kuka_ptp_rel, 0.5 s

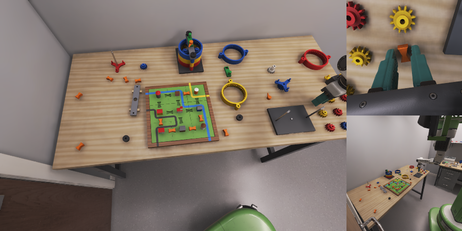R joints -72 -52 91 74 53 -81 -22, 498 -541 26, 1 0 -100, 17 99 0, 24. Torso joints 547. Base. Head -30 65. Camera 495 164 646, 37 -21 -91, -50 -87 0

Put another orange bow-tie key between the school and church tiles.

PTP_REL {A1 -0.67, A2 0.09, A3 -0.13, A4 -1.37, A5 0.21, A6 0.75, A7 -0.48}
GRIP(9.0)
